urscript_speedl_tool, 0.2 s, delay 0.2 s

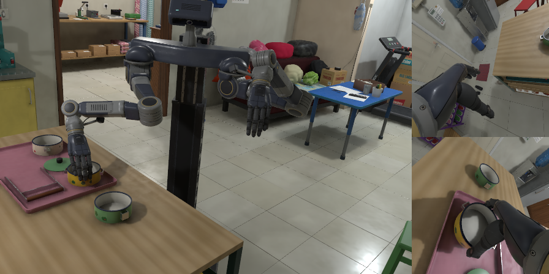R -402 706 1282, 0 100 0, 48 0 -88, 96, tips 15 -15 120, 21 118 115, 4 117 118, -13 115 117, -28 110 99. L 194 435 1191, 0 100 0, 13 0 99, 96, tips 15 12 123, 21 -106 124, 4 -106 125, -13 -107 122, -28 -104 102. Base. Camera 748, 4 38 92, 100 -9 0

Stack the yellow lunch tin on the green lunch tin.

speedl(in_tool([0.004, 0.023, -0.062, 0.01, 0.00, 0.11]), a=5) # right
rq_move(0) # right
set_thumb([0.000, 0.000, 0.000]) # right
set_index([0.000, -0.005, 0.001]) # right
set_middle([0.000, -0.005, 0.001]) # right
set_ring([0.000, 0.000, 0.000]) # right
set_little([0.002, -0.007, 0.001]) # right
speedl(in_tool([0.000, 0.000, 0.000, 0.00, 0.00, 0.00]), a=5) # left
rq_move(0) # left
set_thumb([0.000, 0.000, 0.000]) # left
set_index([0.000, 0.000, 0.000]) # left
set_middle([0.000, 0.000, 0.000]) # left
set_ring([0.000, 0.000, 0.000]) # left
set_little([0.000, 0.000, 0.000]) # left
set_base([0.000, 0.000, 0.00])
